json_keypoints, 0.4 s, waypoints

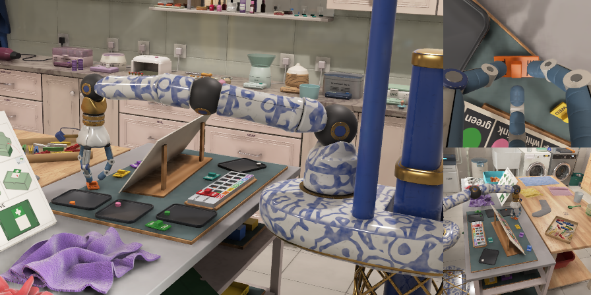R 698 158 47, 3 1 -100, 21 -98 -1, 28, tips 0 -22 146, 19 11 147, -18 11 146. Base. Camera -315 1576 608, 39 -88 -26, -91 -41 4
{"arm": {"points": [694.9, 156.3, 167.1, 693.0, 181.0, 47.3, 703.1, 134.5, 47.0], "thumb": [0.0, -22.2, 146.3], "index": [18.8, 10.8, 146.6], "middle": [-18.5, 10.9, 146.3]}, "base": [0.0, 0.0, 0.000]}

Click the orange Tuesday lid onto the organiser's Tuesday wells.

{"arm": {"points": [695.5, 157.5, 151.9, 693.2, 181.7, 32.0, 703.4, 134.9, 31.9], "index": [18.5, 11.0, 146.8], "middle": [-17.9, 10.4, 146.2]}, "base": [0.0, 0.2, 0.000]}
